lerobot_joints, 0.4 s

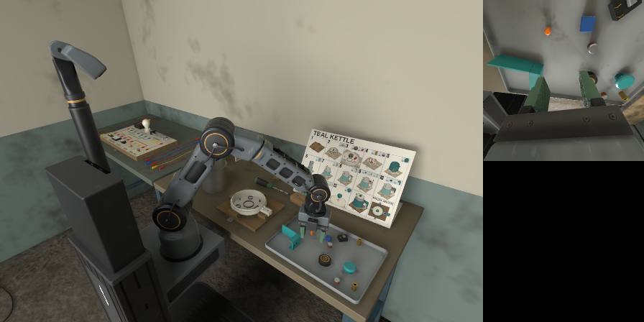R joints 55 28 100 1 52 -72, 327 -384 73, 1 1 -100, 27 -96 0, 52. Torso joints 395. Base. Camera -334 -654 736, 67 57 -47, 63 -78 -6
{"j1.pos": 55.4, "j2.pos": 28.2, "j3.pos": 99.6, "j4.pos": 0.8, "j5.pos": 52.2, "j6.pos": -71.8, "grip.pos": 56, "t1.pos": 395.4, "forward.pos": 0.0, "left.pos": 0.0, "turn_left.pos": 0.0}

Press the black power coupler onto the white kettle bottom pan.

{"j1.pos": 61.7, "j2.pos": 37.2, "j3.pos": 89.4, "j4.pos": 0.3, "j5.pos": 53.4, "j6.pos": -71.8, "grip.pos": 56, "t1.pos": 395.4, "forward.pos": 0.0, "left.pos": 0.0, "turn_left.pos": 0.0}
